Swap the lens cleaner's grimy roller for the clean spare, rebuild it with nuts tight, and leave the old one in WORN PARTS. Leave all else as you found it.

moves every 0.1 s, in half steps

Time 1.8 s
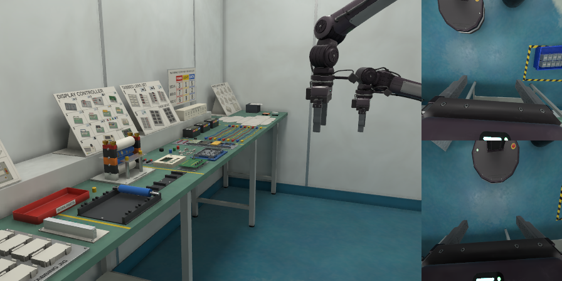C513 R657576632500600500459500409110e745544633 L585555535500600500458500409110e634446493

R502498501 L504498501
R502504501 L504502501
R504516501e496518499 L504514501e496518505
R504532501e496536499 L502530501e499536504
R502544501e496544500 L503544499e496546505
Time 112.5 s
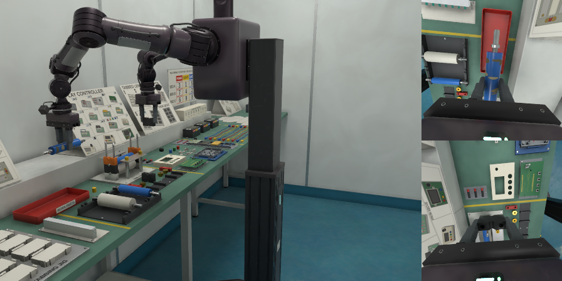C513 R428576681500600500593500463057e490480713 L370581574500600501407500538029e418480524

L504496501
hold
hold
hold
L504496501
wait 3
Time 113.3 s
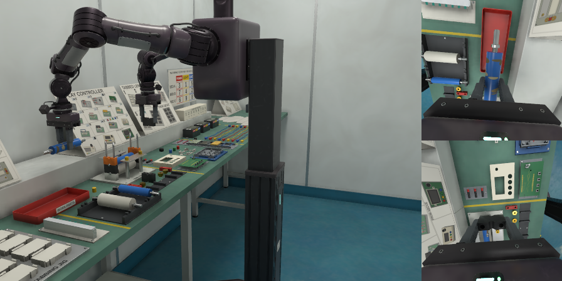C513 R428576682500600500593500463057e490480713 L371581574500600500407500538029e418480524

L500516489e495520507
L495540474e495540496
L491564456e496546494
L486580446e497544503
L483590442e495554502
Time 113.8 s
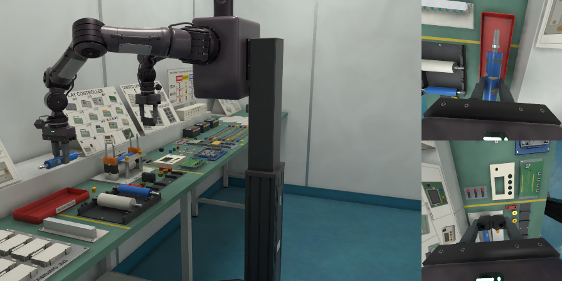C513 R428576682500600500593500463057e490480713 L368594566500600500407500538029e418488523

L484590445e496564505
L489594455e496564518
L492594469
L499584485
L503570497
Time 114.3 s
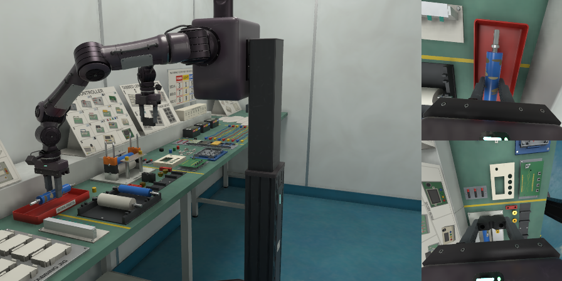C513 R428576681500600500593500463057e490480714 L365621555500600500407500538029e417504526

L503546503
L503524503
L504508500
hold
hold
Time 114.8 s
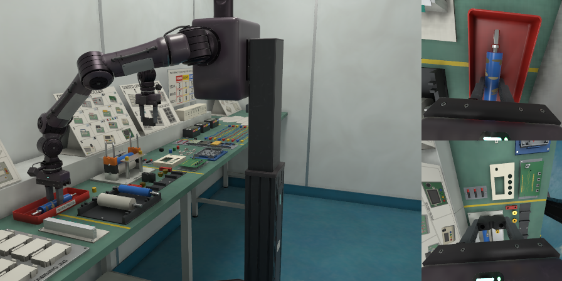C513 R428576682500600500593500463057e490480714 L365628555500600500407499538029e417510530

hold
L502500501498500499514
hold
L502500501500500500500
hold
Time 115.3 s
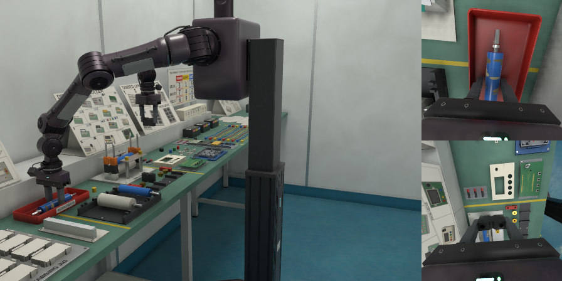C513 R428576682500600500593500463057e490480713 L365629555500600500407500538043e417510531

L503494499
L504476500
L504454500
L506432500500496500500
L514422503500492500500
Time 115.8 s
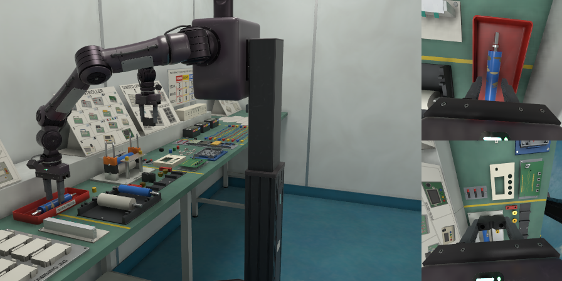C513 R428576682500600500593500463057e490480713 L365620556500600500407500536043e417504526

L534432511500478500500e504460467
L559454520500462500500
L579478528500448500500
L591496532500440500500
L596506534501436498500
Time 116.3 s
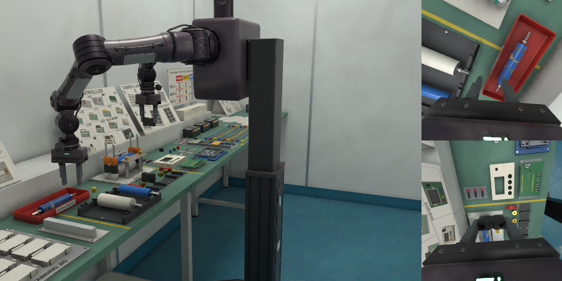C513 R428576682500600500593500463057e490480713 L381610561499600500400499499043e422499513

L596506536501434498500
L597504536500432500500e504512495
L600504535500432500500
L597504536501432498500
L598506535501432498500
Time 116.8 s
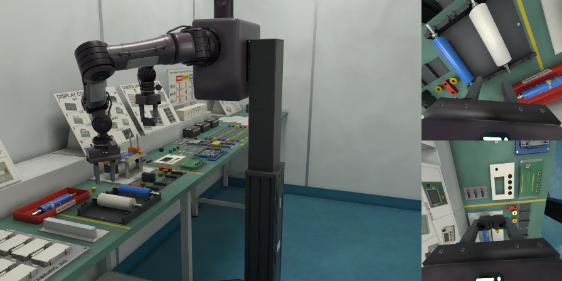C513 R428576682500600500593500463057e490480713 L408611571500600500420500440043e424503510

L596504536500434500500
L590504534500436500500
L573504527501450498500
L551502517501466498500
L527500508500482500500
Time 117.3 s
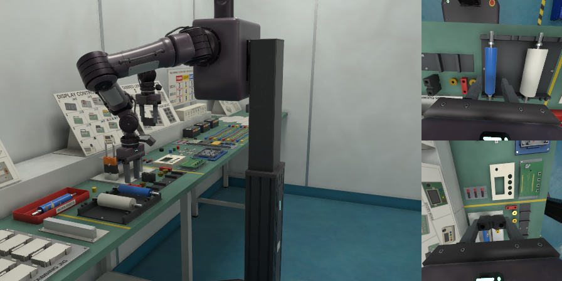C513 R428576682500600500593500463057e490480713 L429613579500600500460500408043e424510513

hold
hold
hold
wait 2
L500500500
hold
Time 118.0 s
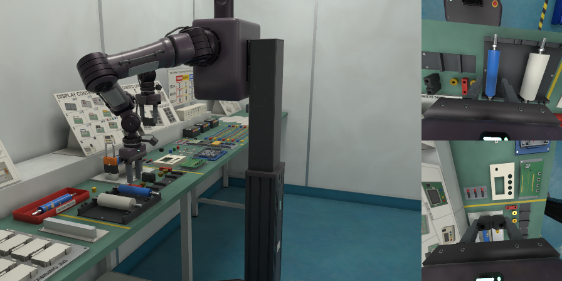C513 R428576682500600500593500463057e490480713 L429613579500600500462500407043e424510513

hold
hold
L503512499
L503526499e498508512
L503540497e498512512
L503548499e500520513
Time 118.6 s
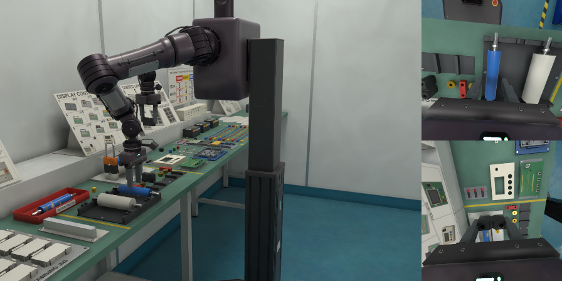C513 R428576682500600500593500463057e490480713 L429618579500600500462500407043e423512515

L503542499500498500500e500520511
L503528499e501514509
L503514499e500508504
L503504499e499502502
hold
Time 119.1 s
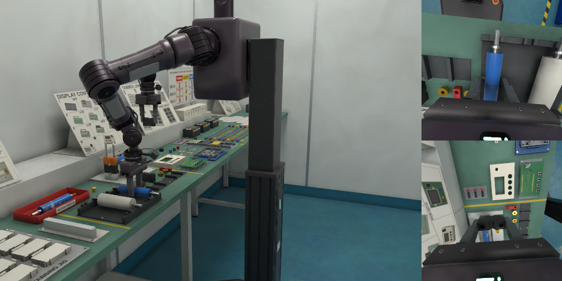C513 R428576682500600500593500463057e490480713 L430625579500600500463500407043e424515516

L500498500500500500479
hold
hold
hold
hold
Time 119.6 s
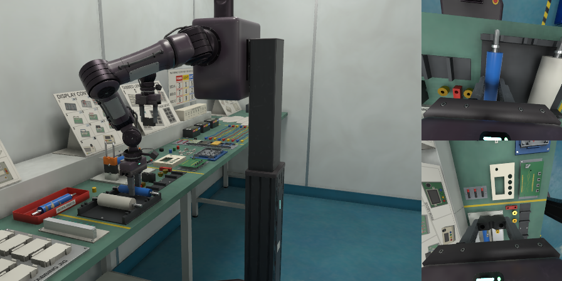C513 R428576682500600500593500463057e490480713 L429625579500600500463500407029e424515517

hold
hold
hold
L503476499500500500504
L502452501
L500428506502506501500
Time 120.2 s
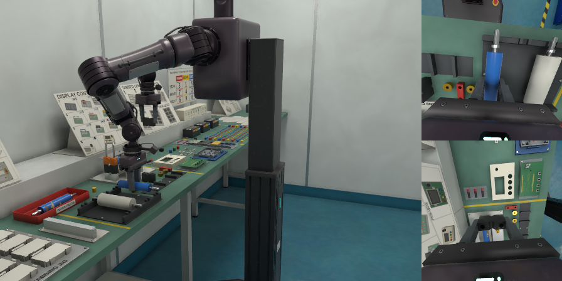C513 R428576682500600500593500463057e490480713 L429620579500600500463500407029e424513515

L497412514500514500500
L489408530500530500500e480456520
L482414547500546500500
L478418558498554499500
L479420563500556500500e471442562
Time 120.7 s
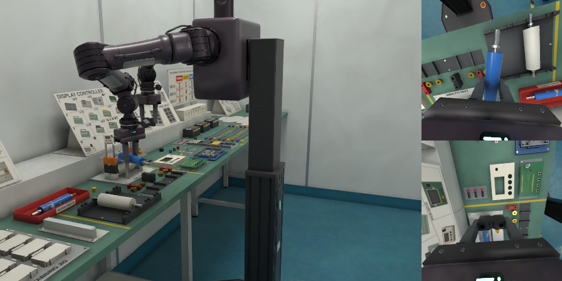C513 R428576682500600500593500463057e490480713 L425595591501600500431501428029e419503520

L478424564499558502500e471420572
L475430567499558502500e479416580
L471442577500558500500e486432582
L468456584500558500500e492458585
L468474591502554501500e497478588
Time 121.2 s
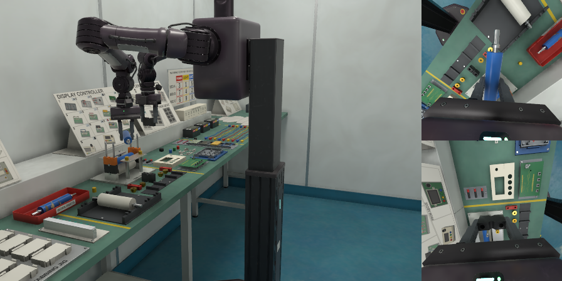C513 R428576682500600500593500463057e490480713 L417580612500600499403500475029e414484541

L467488594502550501500e502486592
L465496594502550501500
L465498594500548500500
L468498591500546500500
L470498587501544503500
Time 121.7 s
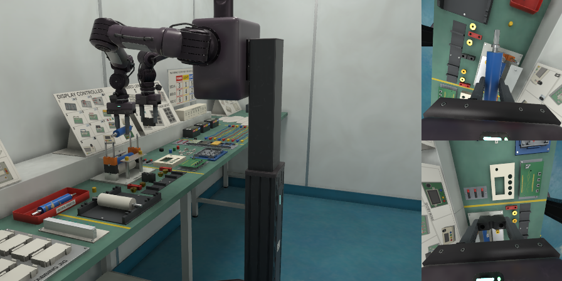C513 R428576682500600500593500463057e490480713 L407580636501600499401501517029e417482568

L475504567501536503500
L482512547502526501500
L490524522502514501500
L497530503
L500520496
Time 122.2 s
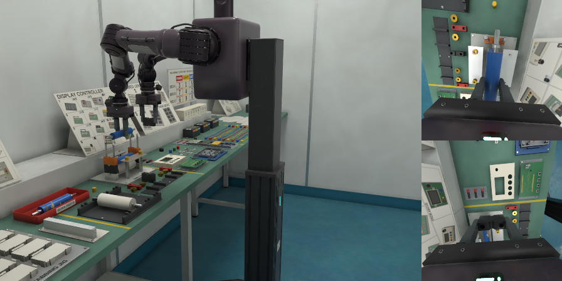C513 R428576682500600500593500463057e490480713 L403586648500600500407500537029e422486581

hold
hold
hold
hold
hold
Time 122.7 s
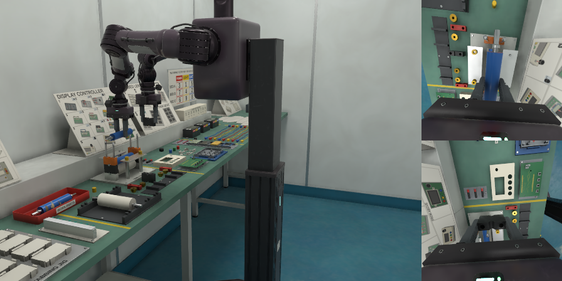C513 R428576682500600500593500463057e490480714 L403586648500600500407500537029e422487581

L503496493
hold
hold
hold
L504506500507502498500
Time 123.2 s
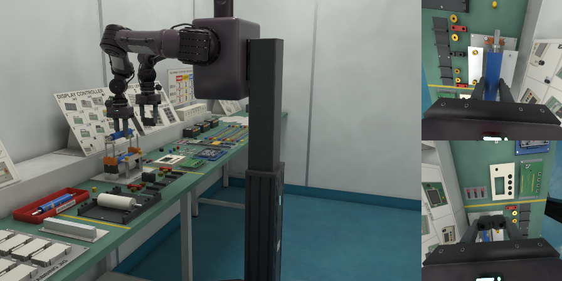C513 R428576682500600500593500463057e490480713 L403586647500600501407500537029e421487581

L504520500512502496500
L504540495
L501554496503500499500
L503558499
L503554499
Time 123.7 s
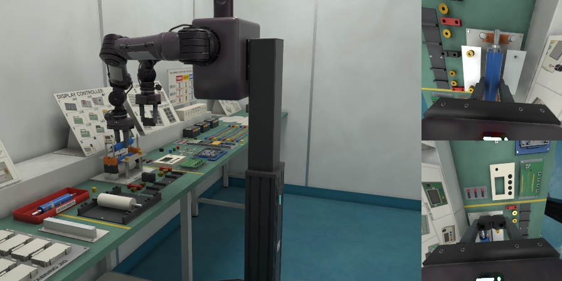C513 R428576682500600500593500463057e490480713 L403599648502600505407500538029e421494579

L503540497502500501500
L502526494
L500512496
L501502496
hold
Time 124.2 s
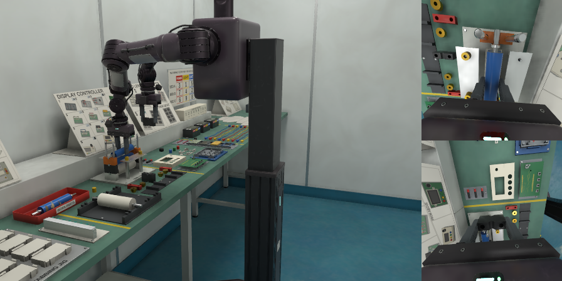C513 R428576682500600500593500463057e490480713 L403605647502600505407500538029e421499580

hold
L503498499501500498514
hold
hold
L503498497502500501500
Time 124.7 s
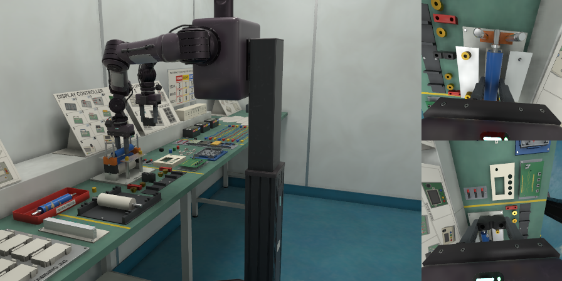C513 R428576682500600500593500463057e490480713 L403605647503600505407500538033e422499581

hold
hold
L501496496
L501484496500500500500
L500468496497500501500
